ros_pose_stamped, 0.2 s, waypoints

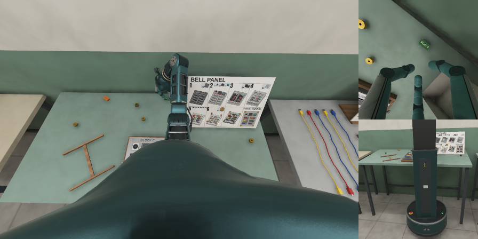R 585 11 959, 5 1 -100, -7 -100 -2, 30, tips 0 -18 153, 30 17 152, -16 9 152. Base. Head -7 62. Camera 93 -7 1571, 47 -5 -88, -12 -99 0
pose: {position: {x: 0.5852, y: 0.0106, z: 0.9589}, orientation: {x: -0.999, y: 0.035, z: -0.025, w: 0.008}}
gripper: {position: 0.0304}
thumb: {thumb_x: 0.0000, thumb_y: -0.0180, thumb_z: 0.1527}
index: {index_x: 0.0297, index_y: 0.0171, index_z: 0.1525}
middle: {middle_x: -0.0158, middle_y: 0.0091, middle_z: 0.1522}
base: {forward: 0.0000, left: 0.0000, turn_left: 0.000}
head: {pan: -0.117, tilt: 1.083}

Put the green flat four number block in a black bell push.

pose: {position: {x: 0.6272, y: 0.0258, z: 0.9289}, orientation: {x: -0.946, y: -0.250, z: -0.190, w: -0.083}}
gripper: {position: 0.0312}
thumb: {thumb_x: 0.0000, thumb_y: -0.0188, thumb_z: 0.1528}
index: {index_x: 0.0300, index_y: 0.0168, index_z: 0.1524}
middle: {middle_x: -0.0159, middle_y: 0.0088, middle_z: 0.1523}
base: {forward: 0.0000, left: 0.0000, turn_left: 0.001}
